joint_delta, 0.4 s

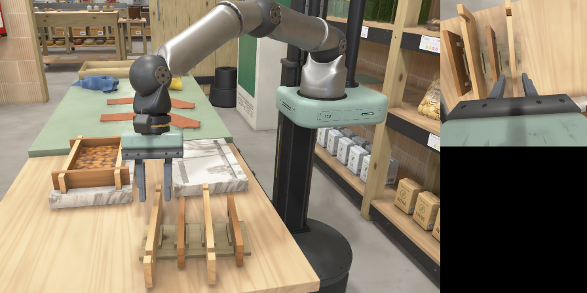R joints 55 69 7 42 4 60 -47, 532 -578 82, 25 -3 -97, -13 -99 0, 36. Torso joints 495. Camera 1165 -585 443, -90 19 -39, 20 98 1

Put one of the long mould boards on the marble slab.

R499532500495500473495500
